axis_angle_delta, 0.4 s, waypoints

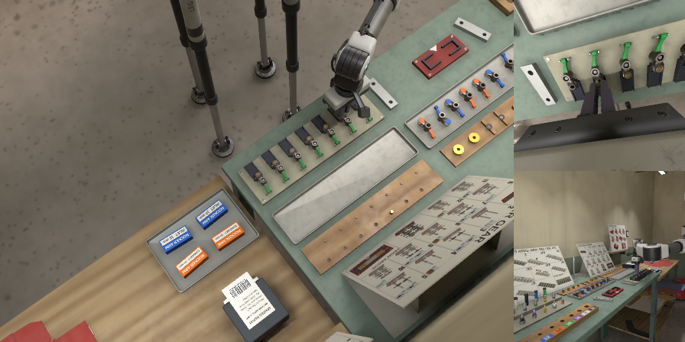R 579 94 910, -1 0 -100, 22 -97 0, 7. Base. Camera 1161 -326 2236, -36 10 -93, 40 92 -5

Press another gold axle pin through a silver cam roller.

position: 0.0 0.0 -0.3; rotation: 0.64 0.39 -0.66 0.3; gripper: 0.0
base: -0.1 0.0 0.0
